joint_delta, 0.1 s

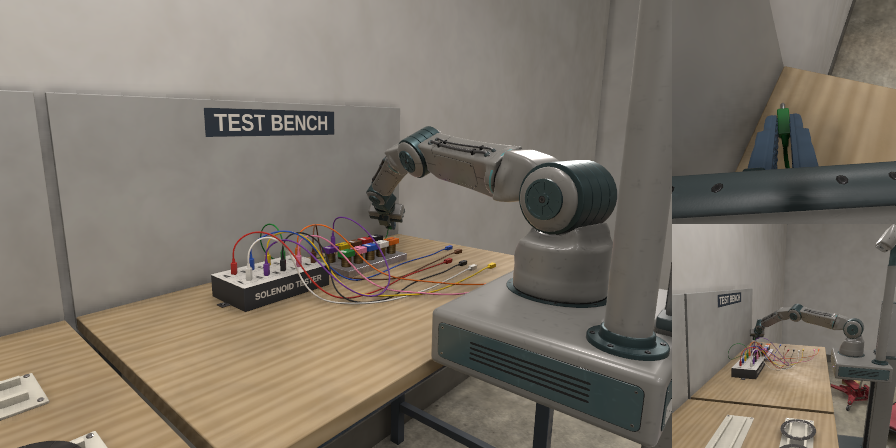R joints 15 76 -26 46 -24 25 -106, 775 -442 57, 36 -68 -64, -91 -41 -8, 11. Torso joints 560. Base. Camera -201 786 377, 70 -69 -20, -70 -71 -1

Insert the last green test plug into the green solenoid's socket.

R492418552580536542499489 B500500500
